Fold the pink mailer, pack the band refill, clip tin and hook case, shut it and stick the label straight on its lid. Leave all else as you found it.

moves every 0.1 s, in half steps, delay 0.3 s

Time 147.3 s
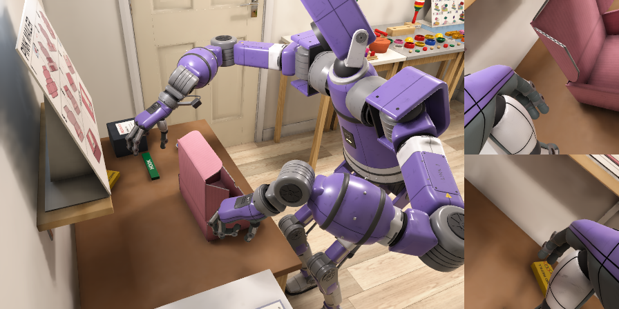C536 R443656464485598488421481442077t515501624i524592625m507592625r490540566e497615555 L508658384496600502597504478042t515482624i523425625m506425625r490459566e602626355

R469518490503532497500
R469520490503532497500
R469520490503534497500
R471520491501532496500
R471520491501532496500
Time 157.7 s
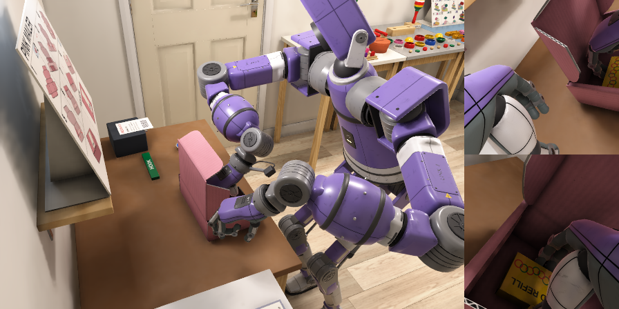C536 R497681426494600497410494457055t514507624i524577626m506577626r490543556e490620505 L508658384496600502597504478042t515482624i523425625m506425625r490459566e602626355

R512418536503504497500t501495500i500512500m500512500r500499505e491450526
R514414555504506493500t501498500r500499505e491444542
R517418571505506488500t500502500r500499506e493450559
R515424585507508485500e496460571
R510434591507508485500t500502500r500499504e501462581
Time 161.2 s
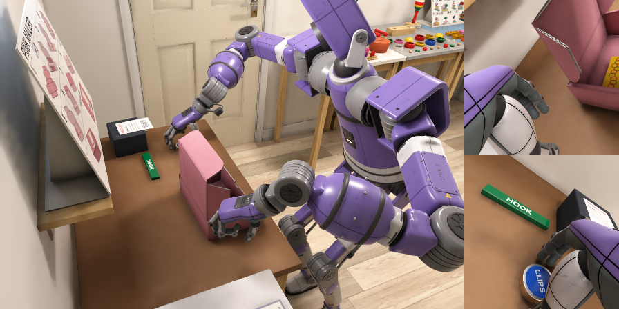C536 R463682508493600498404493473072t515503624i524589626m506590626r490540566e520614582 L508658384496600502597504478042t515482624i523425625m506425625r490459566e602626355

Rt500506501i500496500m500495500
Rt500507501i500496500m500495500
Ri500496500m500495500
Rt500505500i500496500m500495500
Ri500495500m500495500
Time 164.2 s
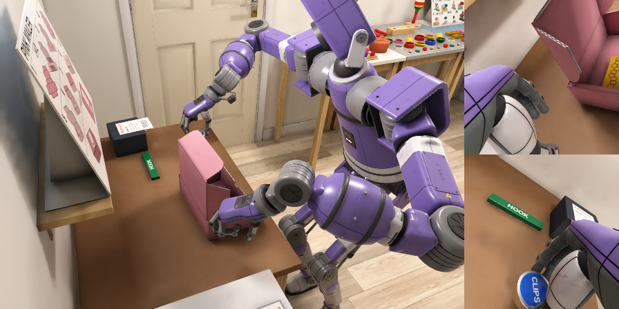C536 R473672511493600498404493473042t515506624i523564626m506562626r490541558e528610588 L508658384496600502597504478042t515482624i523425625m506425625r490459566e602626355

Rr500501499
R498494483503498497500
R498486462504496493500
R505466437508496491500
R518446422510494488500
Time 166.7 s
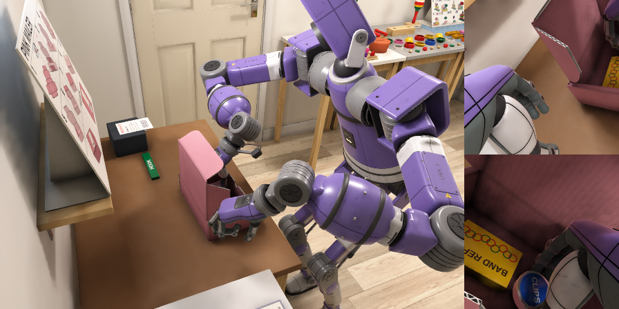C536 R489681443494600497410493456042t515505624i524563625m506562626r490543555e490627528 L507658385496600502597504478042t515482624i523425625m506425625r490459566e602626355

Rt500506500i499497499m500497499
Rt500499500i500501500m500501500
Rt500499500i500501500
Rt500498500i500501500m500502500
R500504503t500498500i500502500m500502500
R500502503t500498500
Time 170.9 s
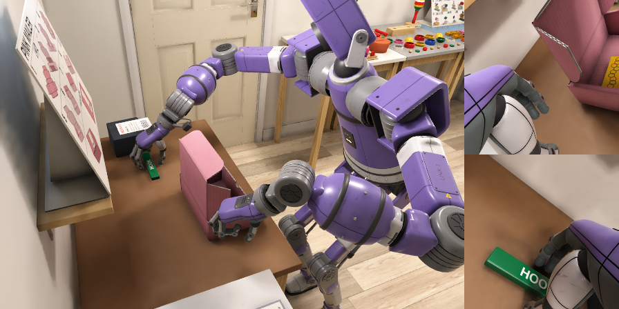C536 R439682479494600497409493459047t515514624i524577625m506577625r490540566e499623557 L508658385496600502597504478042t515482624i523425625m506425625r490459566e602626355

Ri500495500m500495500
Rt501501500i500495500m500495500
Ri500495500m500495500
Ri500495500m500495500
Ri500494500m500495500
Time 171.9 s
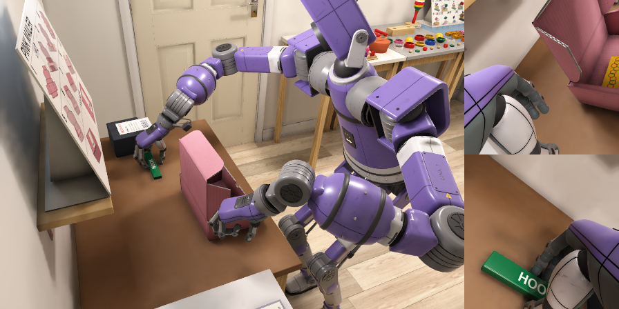C536 R439682479494600497409493459031t515514624i524560626m506561625r490540566e499623557 L508658385496600502597504478042t515482624i523425625m506425625r490459566e602626355

Ri499494500m500495500
Rm500495500
Rt501508500i499497499m500499499
Rt501514499i499495498m500498498r500500498
Rt502520497i498494497m499496497r500500497
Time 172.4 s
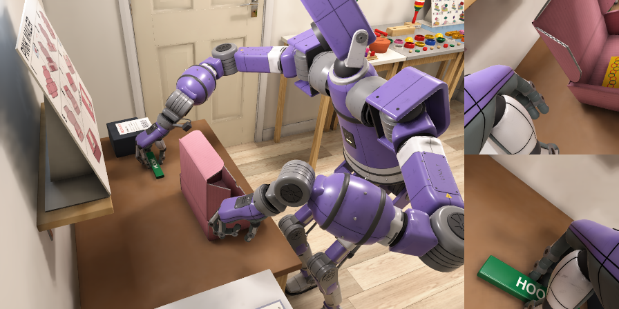C536 R439682479494600497409493459024t515514624i524553626m506554626r490540566e499623557 L508658384496600502597504478042t515482624i523425625m506425625r490459566e602626355

R502504501
R505488504t502520497i498491497m499493497r500500497
R514468509i498489496r500500497
R531452515499502502500m500492497
R548454521r500500497
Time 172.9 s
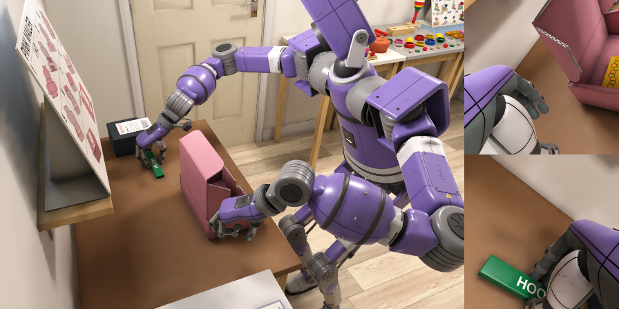C536 R439682479494600497409494459021t514517624i523553626m506554625r490540563e499623557 L508658384496600502597504478042t515482624i523425625m506425625r490459566e602626355

R545464521
R533476514e514480524
R518490507r500501498e505486509
hold
hold
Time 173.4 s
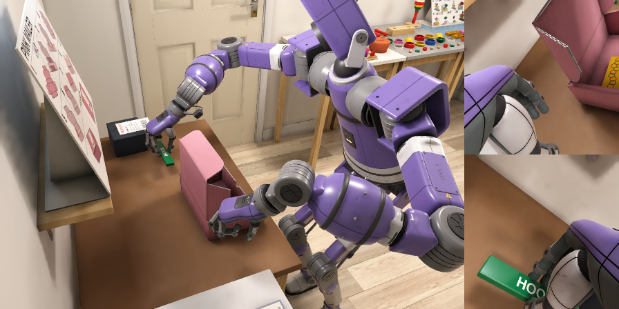C536 R448672484493600497409492460021t514517625i524552626m506553626r490540559e503619564 L508658385496600502597504478042t515482624i523425625m506425625r490459566e602626355

Rr500501499
B499500500
B490500500
R500498500 B476500500
B463500500
B461500501
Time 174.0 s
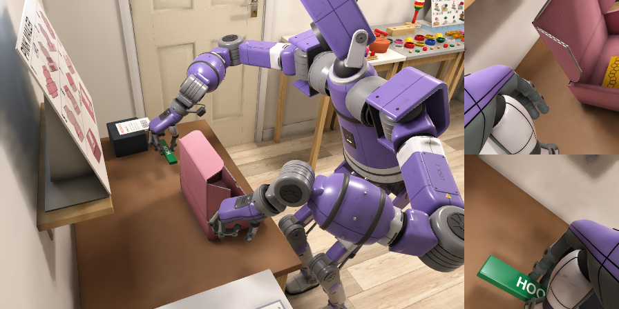C536 R449672484494600497409493460021t514517625i524552626m506553626r490542556e504617566 L508658385496600502597504478042t515482624i523425625m506425625r490459566e602626355

B469500501
B485500500
hold
hold
hold
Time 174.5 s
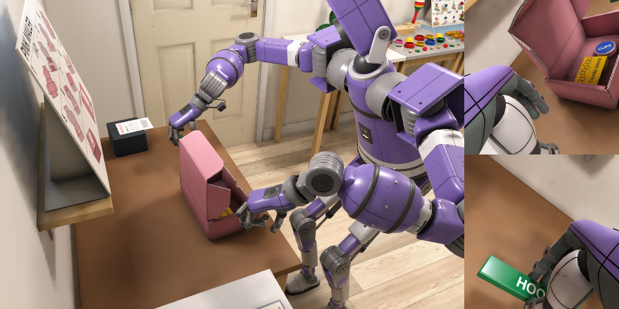C536 R465671491493600497409492460021t514517625i524552626m506553626r490542556e518617572 L523657392496600501597505478042t515482624i523425625m506425625r490459566e617626362

hold
hold
hold
R501500498
R516494490
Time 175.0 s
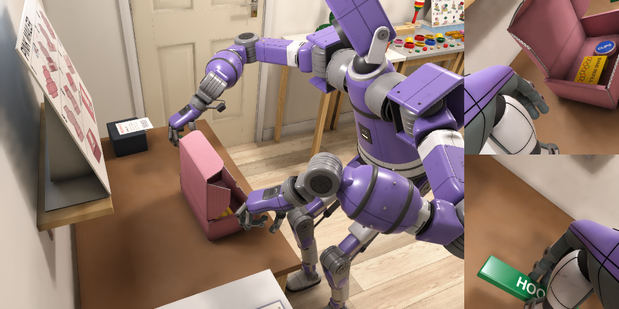C536 R464671491493600497409493460021t514517625i524552626m506553626r490542556e518617572 L522658391496600502597504478042t515482624i523425625m506425625r490459566e617626362

R533486478
R555470462
R568456452498498499500
R578456443
R580466437e472496456
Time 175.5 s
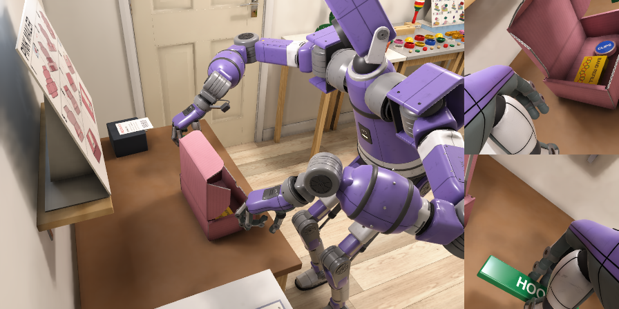C536 R468669488493600497409493460021t514517625i524552626m506553626r490542556e518617572 L522658391496600502597504478042t515482624i523425625m506425625r490459566e617626362

R578478430500498500500e464494440
R572484422
R557492412503498500500
R542496402
R527506395503498500500
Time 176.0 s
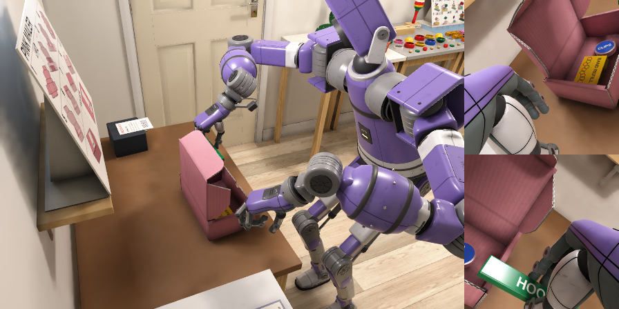C536 R488661472493600496409492458021t514517625i524552626m506553626r490542556e512616562 L522658391496600502597504478042t515482624i523425625m506425625r490459566e617626362

R517514395e482508384
R506528399e491510394
R497540407
R491558426498498499500
R486566447
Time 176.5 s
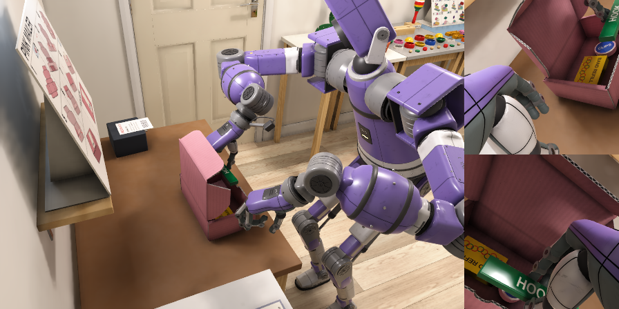C536 R497662446493600498410493457021t514517625i524552626m506553626r490542556e503619534 L522658391496600502597504478042t515482624i523425625m506425625r490459566e617626362

R489560473
R493546489
R497524500
hold
R500504503
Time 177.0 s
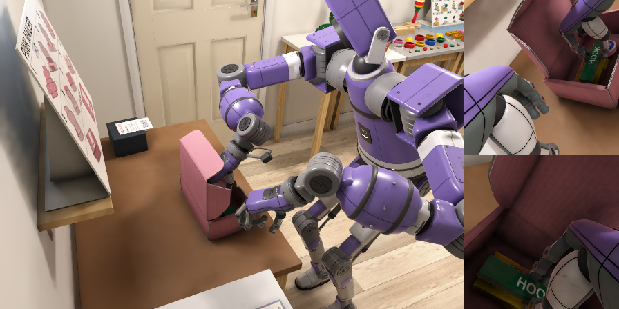C536 R494676431494600497410494457021t514517625i524552626m506553626r490542556e505626518 L522658391496600502597504478042t515482624i523425625m506425625r490459566e617626362

hold
Rt502515498i498493498m500495498r500501499
Rt501505499i499498499m500498499r500501500
Rt500499500i500501500m500501500r500499500
Rt500499500r500499501
Rt500499500i501506501m500502500
Rt500499500i500505500m500503500
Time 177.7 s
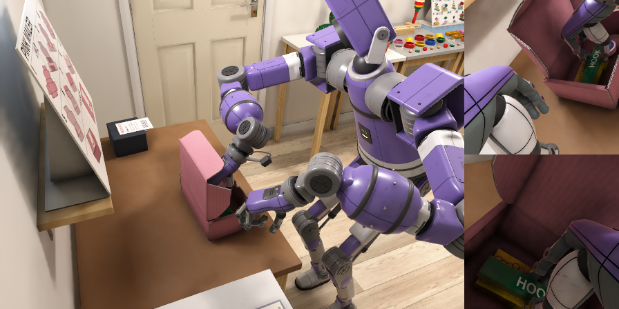C536 R494677431494600497410493457022t514517625i524553626m506554626r490543556e505628518 L522658391496600502597504478042t515482624i523425625m506425625r490459566e617626362

Rt500496500i500510500m500508500r500500501
Rt501496500i501518498m500514500r500499505
Rt501498500i501521497m500513500r500498506
Rt501503500i500516497m500508500r500498506
R500496500t500505500i500504500m500503500r500499505 L497498500t500503500i500497500m500497500
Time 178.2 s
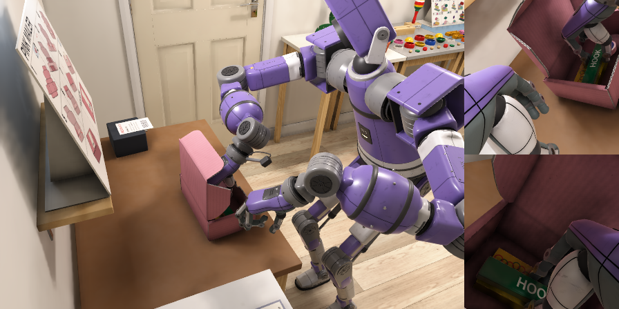C536 R494678431494600497410493457028t514513625i523554627m506557626r490542557e505628518 L522658391496600502597504478042t515482624i523425625m506425625r490459566e617626362

R500476500t500505500i500498501r500500503e496480499 L490492502500500503500t500508500i500491500m500492500
R501452506499498502500t500496500i500503502m500507500 L478484505501500508500t500508500m500492500
R498436534496492507500t500489500i500510501m500513500 L460472508503498515500t500506500
R495436569494484511500i500511500m500513500 L444462511503498518500
R495442594493480512500t500495500 L439456512505498519500
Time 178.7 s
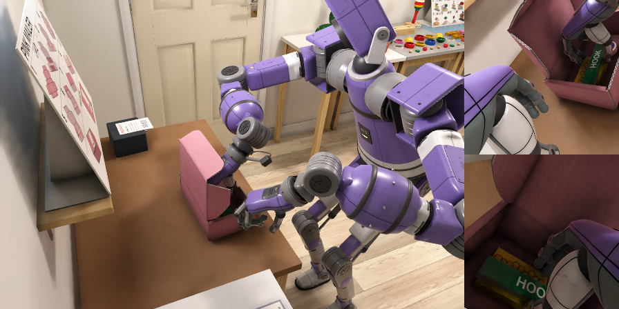C536 R494676431494600497410493457042t515515625i524573625m506570626r490540565e505627518 L522657391495600502597505478047t515484624i523422626m506422625r490459566e616626362

R498446607491476514500t500501500e515470639 L437454513503498521500
R501454609493476512500t500503500e529468651 L439456512503498521500
R498458610492474509500t500504500e549470652 L439458515503500521500t500502500i500498500m500498500
R483460605494472508500e566470647 L445470530503504515500t500503500i500497500m500497500
R459458593494472508500 L454480543501510508500
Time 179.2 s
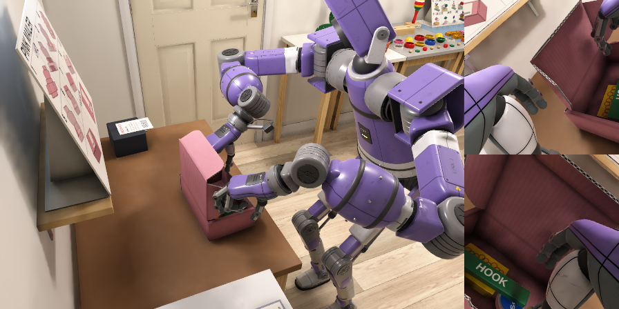C536 R493661449486598490418482445063t515505625i524583625m506584626r490540566e505619542 L508648394480598505596520479059t515490624i523417625m506416625r490459566e608627363

R429460561493472505500 L467492543499512502500
R406462526493470505500 L481498533498510499500
R403464480493468505500 L490500518
R412464446495466503500t500498500i500503500m500502500
R441468421497464503500
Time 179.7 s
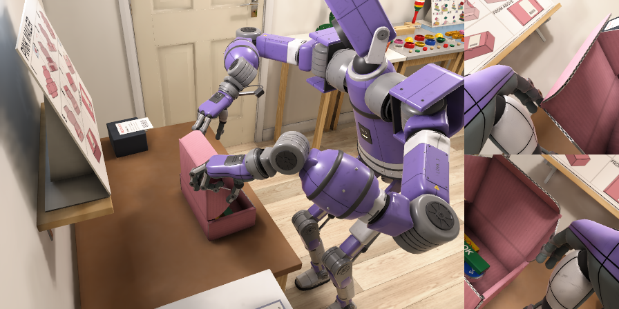C536 R486650472482596480435473429060t515509625i524584625m506584626r490540566e520612575 L494641402470595508592531475064t515493624i523414625m507414625r490459566e596629367

R469474415499468502500e454488423
R497488431500476500500m500501500
R513494449503482500500
R513500475
L500500500
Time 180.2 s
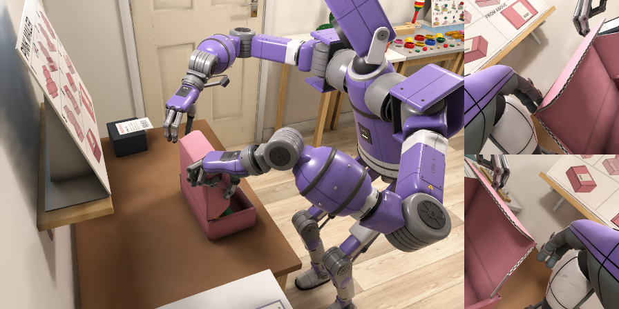C536 R468641459487595472459469414064t515508625i524586625m506586626r490540566e512609562 L493641404471595508591530473064t515493624i523414625m507414625r490459566e594629368

hold
hold
R511500483 L493500518
R523500469 L488502534502502501500
R531504471493496502500 L495504540503506505500e492504506
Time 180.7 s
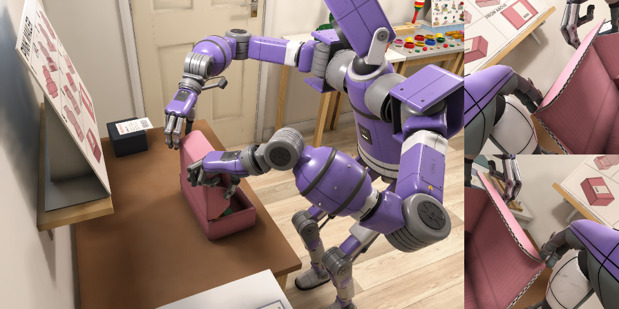C536 R470641452489595472466470411064t515507625i524586625m506586626r490540566e509609557 L493641404471595508591530473064t515493624i523414625m507414625r490459566e594629368

R534508484487492503500 L511508537505510512500
R539514503481486505500 L528514528508516519500
R543520514476478507500 L539520522509522523500t501499500
R541524523474474507500 L543524517509526523500t502499500
R538526520475472505500 L539526516511528522500
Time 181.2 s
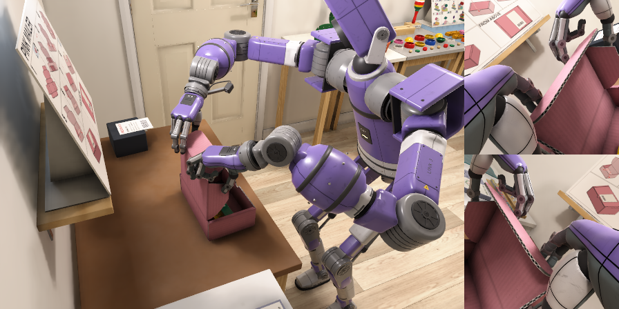C536 R475641447489594468469466411065t514507625i524586625m506586626r490540566e508610556 L493641411468594511589534470065t514494624i523414625m507413625r490459566e593630369

R532530518479472503500 L534530515512530517500i501500500
R529534516480468502500t501501500 L530536511511532515500i501501500
R523536513484466500500 L524538509510534513500t501499501
R520538511487464500500i500499501 L519540508510536510500
R516538508490464500500 L516538508508536506500
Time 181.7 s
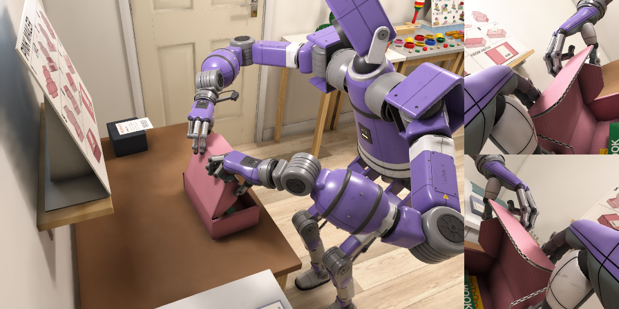C536 R485647451494585447490447416065t514506625i524587625m506586626r490540566e514619566 L502647417455585528572553456065t515493624i523413625m507413625r490459566e608637367

R513538506493464499500e499540473 L514538509505534504500t500498500i500502500
R509532505496470499500t501501499i499498500e494526472 L509532505503528503500m500502500
R506522502497478500500t500503500i499500500m500498500e495518478 L506522502502522501500t499493500i500504500m500504500r500500498
R504512501t500508500i500498500m500496500r500500498e498508490 L503512503t499494500r500500497
R501504498500496500500t499507500m500496499r500500497 L500504503500504500500t499494500i499506500m500503500
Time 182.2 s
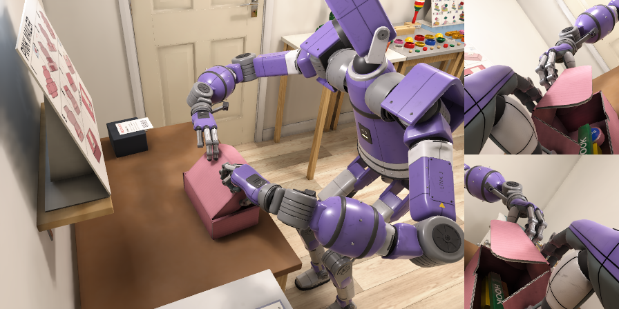C536 R491656454512579439515438423065t515507625i524587626m506586626r490540566e517634563 L507656420459578547552562441065t516493625i524412625m507413625r490459566e609646371

Rt499506500i501497500m500496499 Lm500502500r500500497
Rt499503500r500500497 L500502500t500498499i500505500r500500497
Rm500499500r500501498 Li500503500
Rt499501500 Lt500500499m500499500r500499499
Lt500501500r500500501
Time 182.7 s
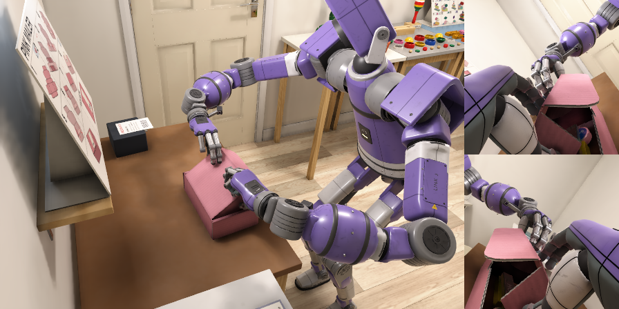C536 R492659454518578440523437426059t515511624i524587626m506582625r490540563e516636560 L508658421463578551545563437059t515490625i523414625m506418625r490459563e606649373

Rr500500501
Rt500501500r500500502 Li500502500r500500502
Ri500499500 Lr500500502
Rm500501501r500500502 L501500498i500503500
L503492487498498499500t501494500i500505500m500502500
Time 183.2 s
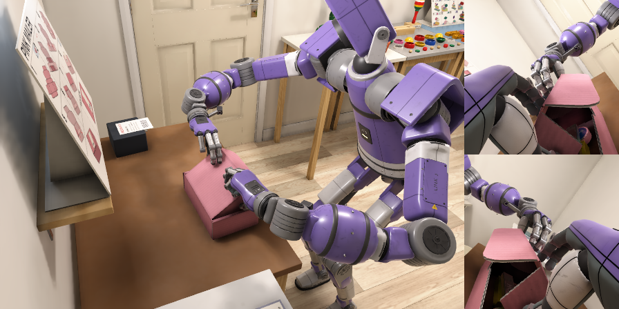C536 R492659454518578440522437426058t515510624i524586626m506581625r490541561e516636560 L508659420463578551545563437061t515491624i523414625m506418625r490459561e606649373

L504482473497494497500t501493500i500506500r500500498
L508476475494484495500t501492500i500506500m500504500
L507480488489472491500t500493500i500505500m500505500r500500497e534456471
R502502501r500500501 L507482498487466487500t500492499i500505500m500506499r500499497
L507484498489468488500t499499500i500503500m500502500r500501505
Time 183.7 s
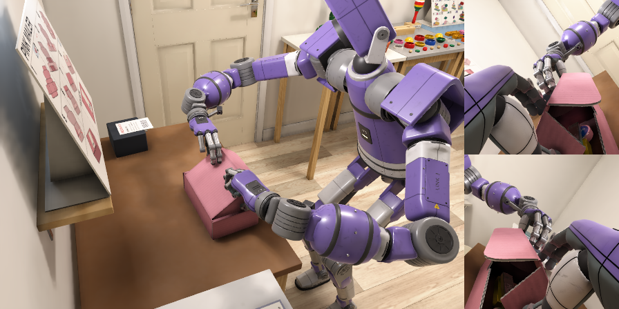C536 R492658454518578440522437426059t515510624i524586626m506582626r490541564e516636560 L509657418463579550547562437055t516488624i523418625m506419625r490459563e607647372

L504488498t499498500i500505500m500504500r500501506
Li500501500m500500501
Rt499500500 Lt500494500i500502500m500503500r500499500
R500500500 L500500500500500500500t500501500i500499500m500500501r500500501
L500498500498496499500t500497500i500503500m500503500r500500499
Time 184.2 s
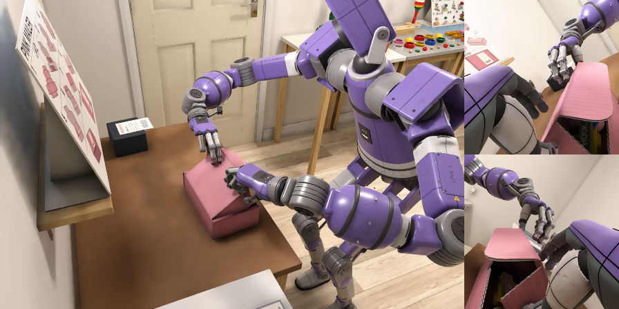C536 R492658454518578440522437426059t515510624i524587626m506582626r490541565e516636561 L511653415460585533566552445042t515481624i523424625m506424625r490460564e614637366

L501496498497492497500t500502500i500502500m500501500r500500501
Rt500501500 L504490498494482492500
L507484498490472487500
L506478502490466484500
L504476508491466482500
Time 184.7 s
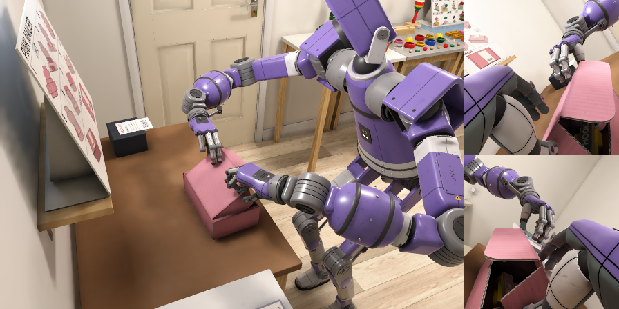C536 R492658454518578440522437426060t515510624i524587626m506582626r490541565e516636561 L510653415460586532568551447036t515478624i523427625m506427625r490460565e614636365

L500476516491466480500
L499474520492466478500
L498476527494466479500
L495480532495466481500
L491488539495466481500
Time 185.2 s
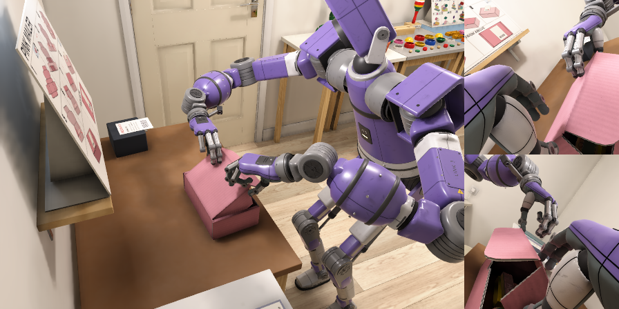C536 R492658454518578440522437426060t515510624i524587626m506582626r490541565e516636561 L512648416467593514586536464037t515479624i523427625m506427625r490459566e611630364

L489492542497466479500
L487498544499466479500
L486502548499464479500
Rt501501500 L488506547501464480500
L489510545501464480500
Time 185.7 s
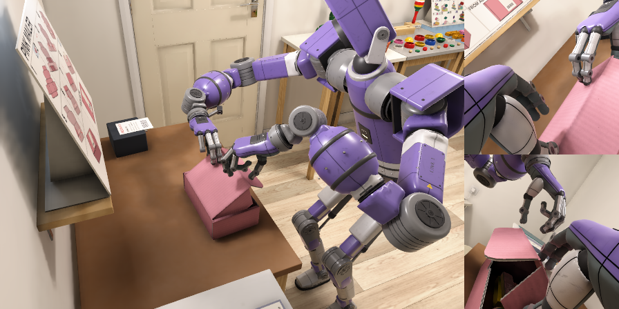C536 R492658454518578440522437426060t515510624i524587626m506582626r490541565e516636561 L511644424482598502598518491037t515480624i523427625m506427625r490459566e591629369

L491516539501468483500e439490546
L492522535502472488500e456484534
L497532526500482497500e479490516
L501536514499494504500e499502502
L503526505
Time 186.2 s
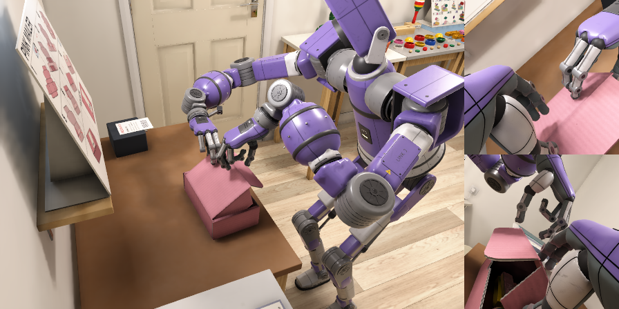C536 R492658454518578440522437426060t515510624i524587626m506582626r490541565e516636561 L509646435500600500597500522037t515480624i523427625m506427625r490459566e571626381

hold
Rt500501500
Lm500499500
Li501499500
R492494504t500497500i500501500m500504500r500499501
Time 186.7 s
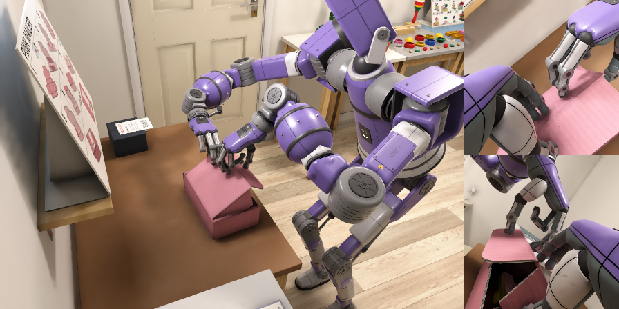C536 R492659454518578440522437426059t515510624i524585626m506582626r490541565e516636561 L508652439499600500595501530037t515480624i523427625m506427625r490459566e568626383

R473484514504500501500
R452478508512498505500t500497500
R440482479522496508500t500499500 L499502502500500500500
R439492448531494510500 Li500501501m500501500
R447506426537494512500e451454387
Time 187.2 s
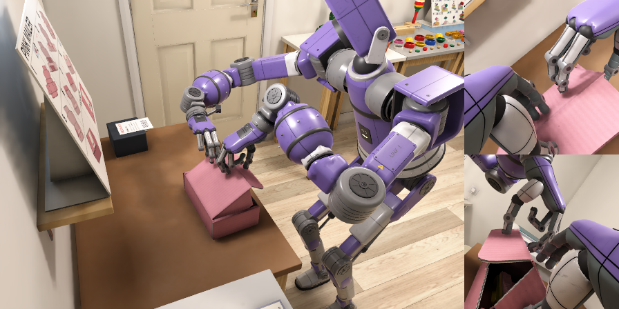C536 R490657455518578440523438425063t515508624i524586626m506585626r490540565e516635560 L508652439499600500595501530038t515479624i524426625m506426625r490459566e568626383

R463522415537494512500e463458379
R478536407534494512500e478468376 Li499501500
R494550412530496511500e491482389
R508560434522498511500e499494422
R516560464515498507500e505510460
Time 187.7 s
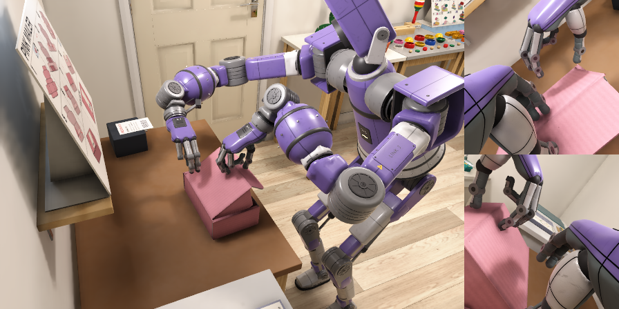C536 R476657443513592463531461413065t515506624i524586626m506586626r490540566e505626537 L508652439499600500595501530038t515479624i524427626m506427625r490459566e568626383

R520556491e505520494
R517544504 L500502500499500502500
R509522505 L500502500496500507500i500501499
Rt500501500 L501504498496500515500
L501506498494500523500
